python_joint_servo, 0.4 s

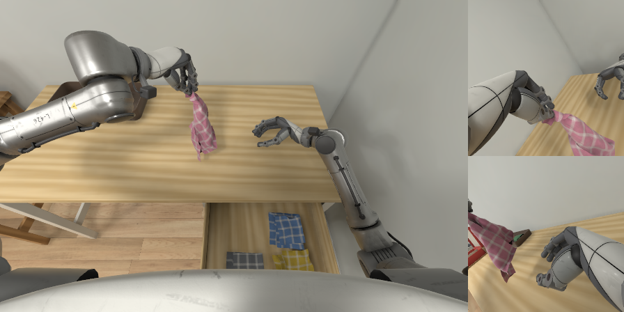R joints 9 21 -12 115 65 -58 34, 566 -86 983, -15 87 -47, 98 18 3, 35, tips 14 25 134, 25 77 135, 7 76 135, -11 78 132. L joints 44 59 -42 138 38 -63 48, 583 121 1177, 29 -20 -94, -76 55 -35, 0, tips 17 -42 135, 26 -56 136, 7 -55 137, -11 -51 131. Torso joints 835. Base. Head 0 56. Camera 126 1 1522, 56 0 -83, 0 -100 0
right.servo_j([0.160, 0.374, -0.213, 2.007, 1.131, -1.016, 0.591])
right.gripper.move(0.035)
right.move_thumb(0.014, 0.025, 0.134)
right.move_index(0.025, 0.077, 0.135)
right.move_middle(0.007, 0.076, 0.135)
right.move_ring(-0.011, 0.078, 0.132)
left.servo_j([0.774, 1.025, -0.739, 2.406, 0.664, -1.104, 0.840])
left.gripper.move(0.000)
left.move_thumb(0.017, -0.042, 0.135)
left.move_index(0.026, -0.056, 0.136)
left.move_middle(0.007, -0.055, 0.137)
left.move_ring(-0.011, -0.051, 0.131)
torso.move(0.835)
base.move(0.000, 0.000, 0.000)
head.move(0.001, 0.976)

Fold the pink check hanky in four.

right.servo_j([0.198, 0.398, -0.216, 1.969, 1.216, -1.041, 0.541])
right.move_thumb(0.015, 0.025, 0.134)
right.move_index(0.025, 0.076, 0.135)
right.move_middle(0.007, 0.077, 0.135)
left.servo_j([0.796, 1.075, -0.745, 2.366, 0.855, -0.940, 0.650])
left.move_thumb(0.019, -0.060, 0.129)
left.move_index(0.023, -0.047, 0.132)
left.move_middle(0.006, -0.047, 0.133)
left.move_ring(-0.011, -0.052, 0.131)
